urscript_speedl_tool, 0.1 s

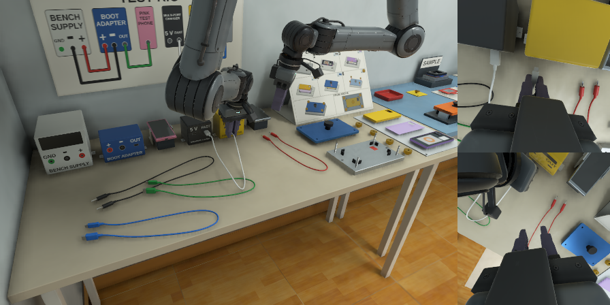R 158 366 898, -17 98 6, 34 0 94, 29. L 13 494 946, -11 97 24, 91 0 41, 11. Base. Camera 543, 1 52 85, 100 -1 0

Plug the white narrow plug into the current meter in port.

speedl(in_tool([0.000, 0.000, 0.000, 0.00, 0.00, 0.00]), a=5) # right
rq_move(177) # right
speedl(in_tool([0.033, -0.001, 0.019, 0.00, 0.00, 0.00]), a=5) # left
rq_move(255) # left
set_base([0.000, 0.000, 0.00])
